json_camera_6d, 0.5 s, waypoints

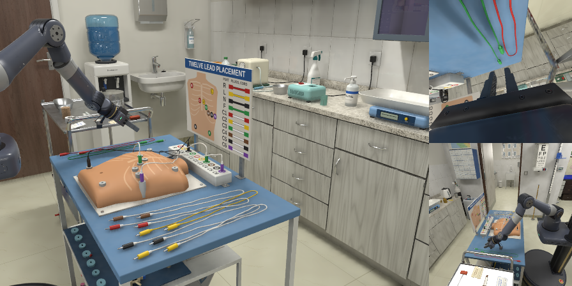R -365 -69 1679, 64 50 59, -50 -31 81, 21. Base. Camera 563, -1 -95 -32
{"arm": {"position": [-0.365, -0.069, 1.679], "rotation": [-0.584, 0.810, -0.055, -0.503, -0.307, 0.808], "gripper": 0.021}, "base": [0.000, 0.000, 0.000]}

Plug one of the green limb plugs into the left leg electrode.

{"arm": {"position": [-0.370, -0.042, 1.696], "rotation": [-0.562, 0.822, -0.096, -0.535, -0.272, 0.800], "gripper": 0.021}, "base": [0.000, 0.000, 0.000]}
